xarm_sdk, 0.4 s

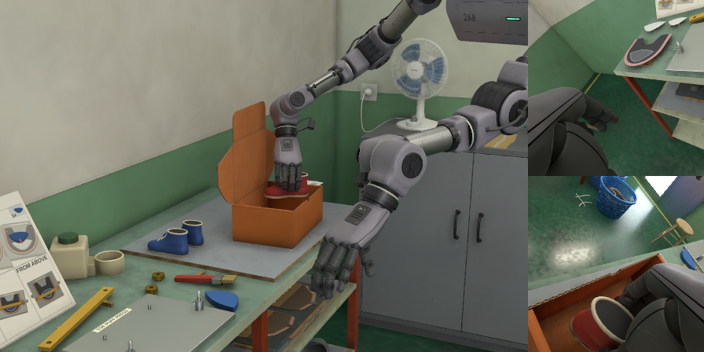R 281 -501 132, -8 -15 -98, 46 87 -17, 25, tips 15 27 124, 22 66 125, 5 67 125, -13 67 121, -31 62 110. L 687 214 197, 0 0 -100, -100 0 0, 96, tips 15 12 123, 26 -105 124, 5 -106 125, -16 -106 122, -40 -102 103. Base. Camera 1412 1066 686, -53 -81 -26, -83 55 -1
right.set_servo_cartesian([280.7, -501.4, 132.0, -170.1, -0.2, 152.0])
right.set_gripper_position(219)
right.move_thumb(15.2, 26.7, 123.7)
right.move_index(22.2, 66.0, 125.0)
right.move_middle(5.0, 66.8, 125.1)
right.move_ring(-12.6, 67.1, 121.3)
right.move_little(-31.1, 61.5, 109.6)
left.set_servo_cartesian([687.4, 214.0, 197.3, 179.9, 0.0, -90.1])
left.set_gripper_position(850)
left.move_thumb(15.0, 12.0, 123.1)
left.move_index(25.9, -105.4, 124.4)
left.move_middle(5.0, -106.2, 125.3)
left.move_ring(-16.1, -106.3, 121.7)
left.move_little(-39.7, -102.0, 103.2)
base.move(0.0, 0.0, 0.0)

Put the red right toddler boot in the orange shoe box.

right.set_servo_cartesian([281.0, -501.2, 63.5, -169.8, -0.1, 152.0])
right.set_gripper_position(87)
right.move_thumb(16.4, 40.7, 120.2)
right.move_index(21.3, 57.4, 122.4)
right.move_middle(5.0, 61.6, 123.4)
right.move_ring(-12.8, 66.0, 121.1)
right.move_little(-31.5, 61.9, 109.6)
left.set_servo_cartesian([687.7, 213.4, 197.4, 179.9, -0.1, -90.1])
